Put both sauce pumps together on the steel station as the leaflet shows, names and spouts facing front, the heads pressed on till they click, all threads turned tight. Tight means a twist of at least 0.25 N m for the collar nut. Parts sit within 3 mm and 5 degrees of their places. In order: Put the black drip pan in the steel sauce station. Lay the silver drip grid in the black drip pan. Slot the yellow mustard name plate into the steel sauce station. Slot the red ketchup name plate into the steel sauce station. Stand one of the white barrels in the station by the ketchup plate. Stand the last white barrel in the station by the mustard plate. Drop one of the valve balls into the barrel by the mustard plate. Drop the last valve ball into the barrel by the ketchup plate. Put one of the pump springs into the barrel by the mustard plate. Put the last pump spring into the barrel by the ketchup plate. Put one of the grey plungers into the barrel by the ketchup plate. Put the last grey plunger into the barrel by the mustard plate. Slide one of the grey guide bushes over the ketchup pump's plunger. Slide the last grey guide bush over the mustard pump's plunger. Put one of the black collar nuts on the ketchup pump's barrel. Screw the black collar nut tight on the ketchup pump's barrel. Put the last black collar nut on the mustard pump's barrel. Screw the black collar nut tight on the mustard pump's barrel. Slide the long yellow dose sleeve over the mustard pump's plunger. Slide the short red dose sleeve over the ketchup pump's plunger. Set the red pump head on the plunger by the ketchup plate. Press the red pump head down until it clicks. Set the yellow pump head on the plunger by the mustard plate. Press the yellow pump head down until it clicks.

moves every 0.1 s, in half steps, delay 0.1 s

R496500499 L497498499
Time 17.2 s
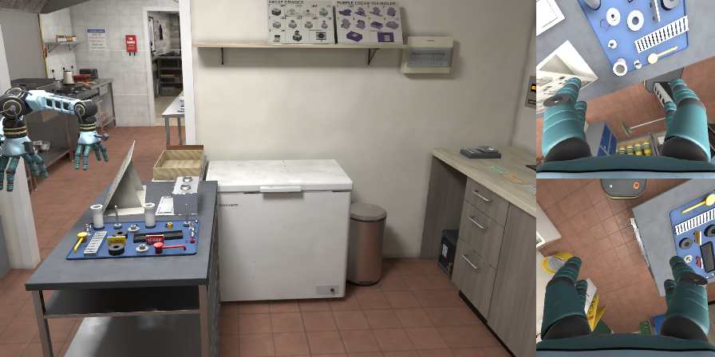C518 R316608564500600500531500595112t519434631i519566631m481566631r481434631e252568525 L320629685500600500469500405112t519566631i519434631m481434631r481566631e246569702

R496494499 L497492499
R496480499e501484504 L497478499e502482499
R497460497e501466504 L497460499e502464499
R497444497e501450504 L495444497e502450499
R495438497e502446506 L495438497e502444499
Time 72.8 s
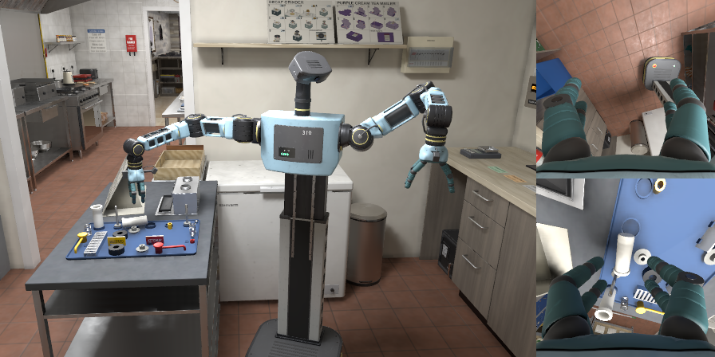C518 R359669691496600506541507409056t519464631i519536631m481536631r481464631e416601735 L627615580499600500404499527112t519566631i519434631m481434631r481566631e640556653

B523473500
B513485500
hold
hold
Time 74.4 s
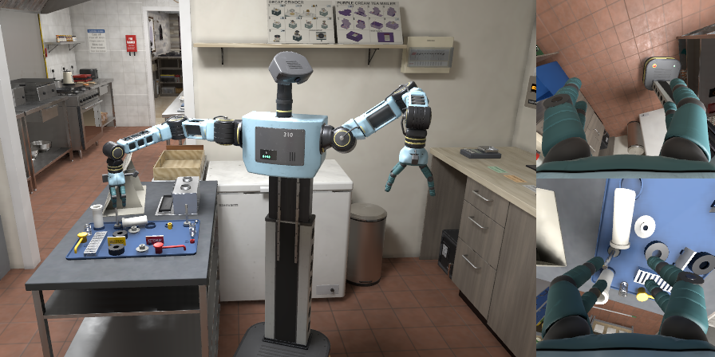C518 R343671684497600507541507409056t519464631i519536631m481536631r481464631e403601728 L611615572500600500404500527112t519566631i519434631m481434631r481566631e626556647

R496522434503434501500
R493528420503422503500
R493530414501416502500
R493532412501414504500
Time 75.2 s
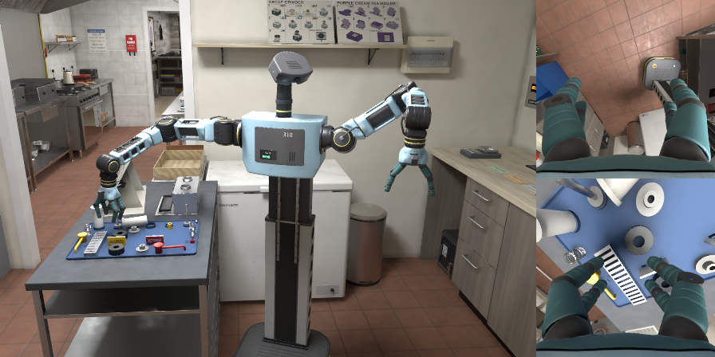C518 R340679661491599504593510465056t519464631i519536631m481536631r481464631e394599713 L611615572500600500404500527112t519566631i519434631m481434631r481566631e626556647

R493542433499432504500
R495548451499450503500
R498538473499472503500
R498520488499486503500
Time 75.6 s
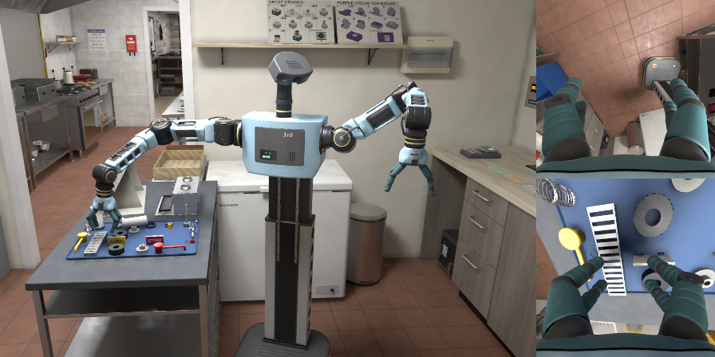C518 R339686649489599500599511505056t519464631i519536631m481536631r481464631e391600702 L611615572500600500404500527112t519566631i519434631m481434631r481566631e626556647

R501506497
hold
hold
R501498502
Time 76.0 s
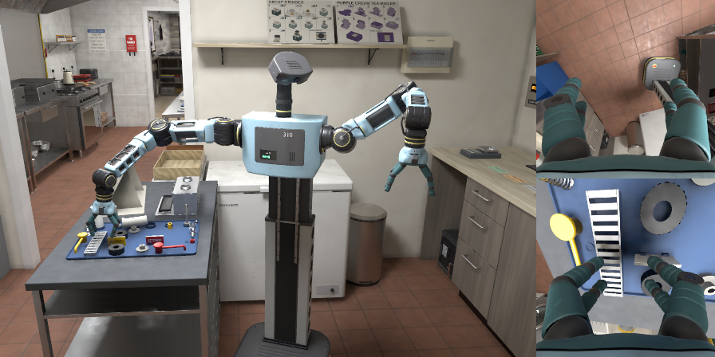C518 R339689647488599499599512511056t519464631i519536631m481536631r481464631e390600700 L611615572500600500404500527112t519566631i519434631m481434631r481566631e626556647

hold
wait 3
R503498503
hold
hold
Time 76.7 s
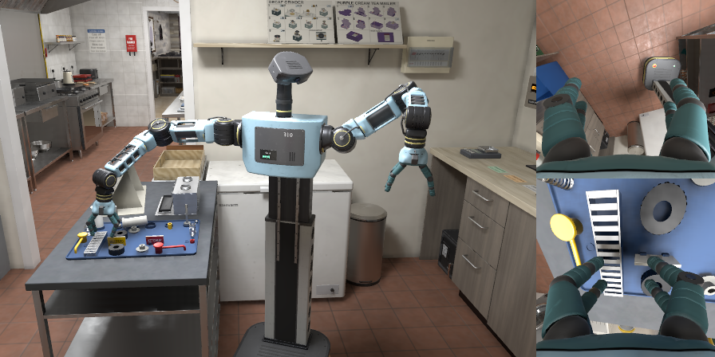C518 R339689647488599499599512511056t519464631i519536631m481536631r481464631e390600700 L611615572500600500404500527112t519566631i519434631m481434631r481566631e626556647

R501498502
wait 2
R500478485
R499464471
R498482461
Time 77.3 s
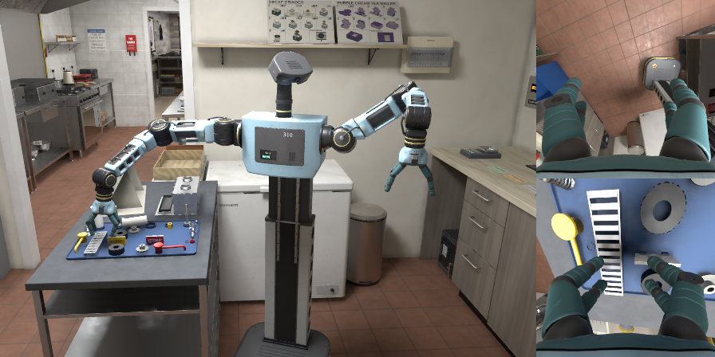C518 R339687646488599499599512511056t519464631i519536631m481536631r481464631e390600700 L611615572500600500404500527112t519566631i519434631m481434631r481566631e626556647

R499514465
R500526475498498501500
hold
hold
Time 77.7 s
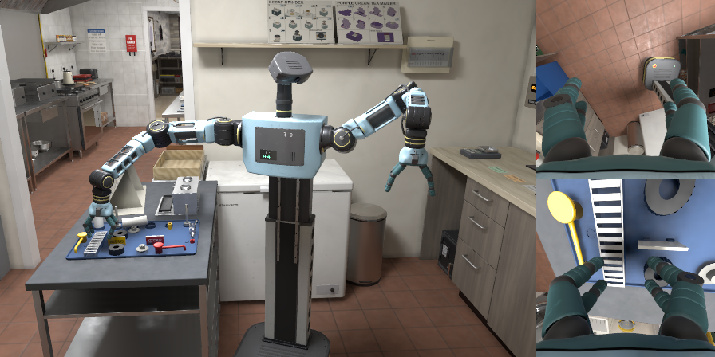C518 R338688640488599499599512511056t519464631i519536631m481536631r481464631e390600694 L611615572500600500404500527112t519566631i519434631m481434631r481566631e626556647

R501500504500500500500
hold
hold
hold
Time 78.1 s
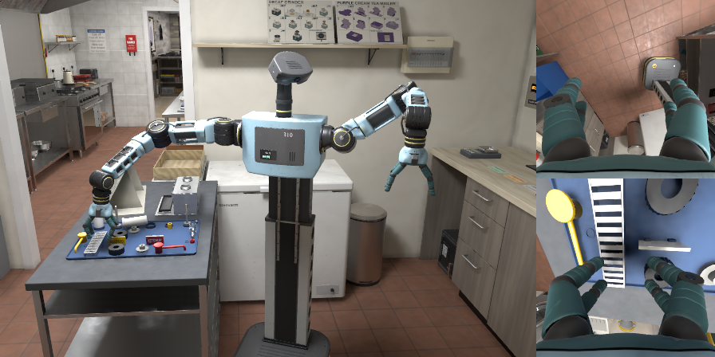C518 R338689641488599499599512511056t519464631i519536631m481536631r481464631e390600694 L611615572500600500404500527112t519566631i519434631m481434631r481566631e626556647

hold
hold
Rt500482500i500487500m500487500r500485500
Rt500484502r500490501
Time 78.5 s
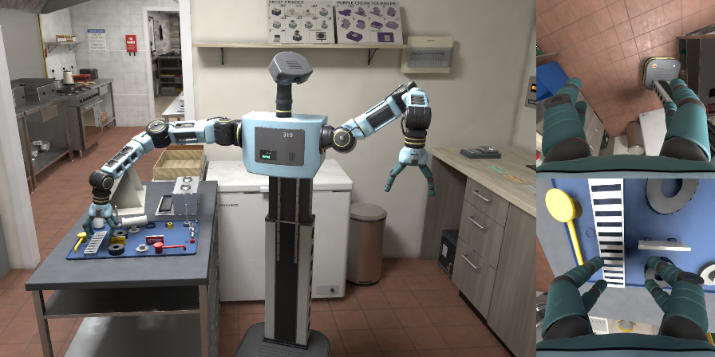C518 R338689640488599499599512511056t519464631i519536631m481536631r481464631e390600694 L611615572500600500404500527112t519566631i519434631m481434631r481566631e626556647

Rt500485501i500487500m500487500r500490501
Rt500488500i500487499m500487499r500493501
Rt500487499i500487499m500487499r500493501
Rt500489498i500487498m500487498r500493500
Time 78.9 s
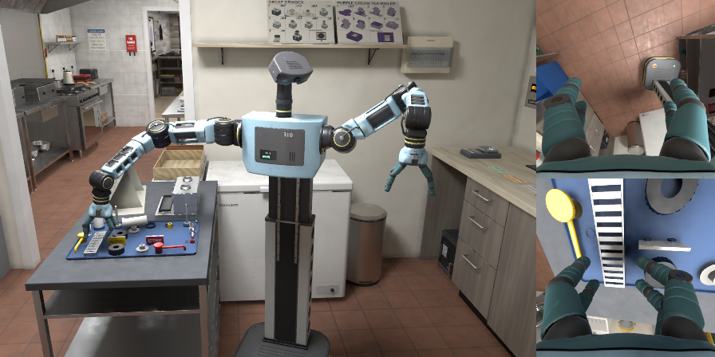C518 R338689640488599499599512511061t519443633i519520631m481520631r481451633e390600694 L611615572500600500404500527112t519566631i519434631m481434631r481566631e626556647

Ri500487498m500487498r500493500
Ri500489497m500489497r500493499
Rt500499500r500493499
Rr500493499
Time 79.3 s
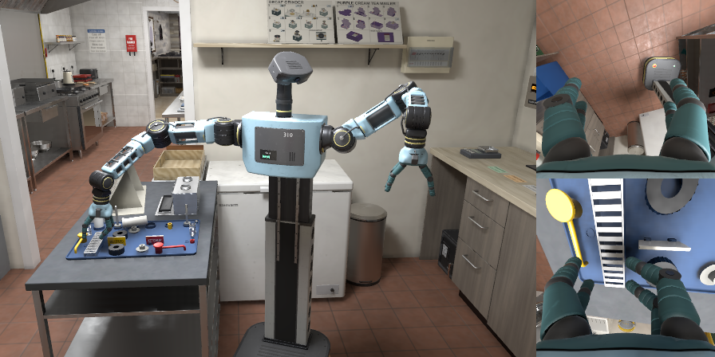C518 R338689640488599499599512511055t519435631i519506629m481506629r481443633e390600694 L611615572500600500404500527112t519566631i519434631m481434631r481566631e626556647

Rr500494499
Rr500494499
Ri500499500
hold
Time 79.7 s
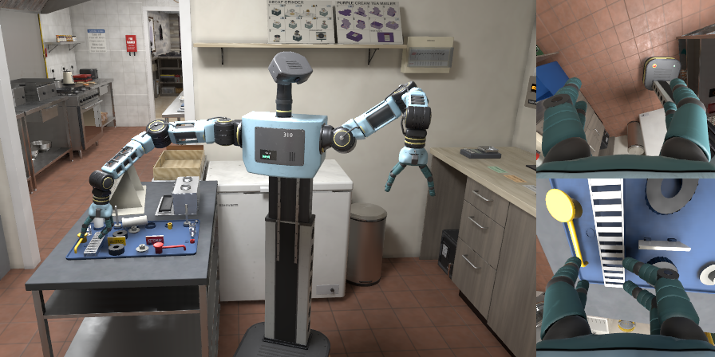C518 R338689640488599499599512511053t519434631i519504628m481504628r481436631e390600694 L611615572500600500404500527112t519566631i519434631m481434631r481566631e626556647

R503510495
R504530486
R505548482e498506454
R503558484
